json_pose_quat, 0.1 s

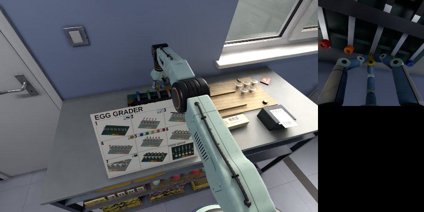R 743 7 83, 14 0 -99, 32 94 5, 15, tips 0 -16 146, 14 7 146, -13 7 145. Base. Head -15 48. Camera 46 189 704, 65 -17 -74, -26 -97 0
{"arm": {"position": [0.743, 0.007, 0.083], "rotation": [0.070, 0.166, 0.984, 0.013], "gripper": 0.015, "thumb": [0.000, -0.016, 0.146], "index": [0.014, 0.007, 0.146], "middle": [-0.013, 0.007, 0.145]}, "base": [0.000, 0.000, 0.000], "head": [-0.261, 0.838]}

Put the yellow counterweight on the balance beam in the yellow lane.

{"arm": {"position": [0.743, 0.008, 0.078], "rotation": [0.072, 0.166, 0.983, 0.014], "gripper": 0.001, "thumb": [0.000, -0.003, 0.140], "index": [-0.002, -0.004, 0.136], "middle": [0.002, -0.002, 0.136]}}
